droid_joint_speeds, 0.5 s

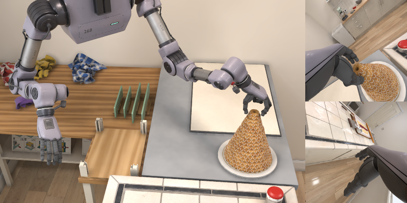R joints -20 22 135 -1 -79 9, 360 -379 252, 0 -29 -96, 100 0 0, 96, tips 15 -12 123, 26 105 124, 5 106 125, -16 106 122, -40 102 103. L joints 31 7 77 -21 -84 47, 610 405 264, 0 0 -100, -62 -78 0, 51, tips 15 -14 124, 23 -78 125, 5 -82 125, -11 -40 63, -27 -38 58. Torso joints 717. Base. Camera 1483 -599 1253, -70 41 -59, 53 85 -3

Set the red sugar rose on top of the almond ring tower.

[0.00, 0.00, 0.00, 0.00, 0.00, 0.00, 0.00, 0.000, 0.000, 0.000, 0.000, 0.000, 0.000, 0.000, 0.000, 0.000, 0.000, 0.000, 0.000, 0.000, 0.000, 0.000, 0.02, 0.00, 0.04, 0.01, -0.05, -0.02, 0.49, 0.000, -0.003, 0.000, 0.000, 0.000, 0.000, 0.000, 0.002, 0.000, 0.000, 0.000, 0.000, 0.000, 0.000, 0.002, 0.000, 0.000, 0.000, 0.000]
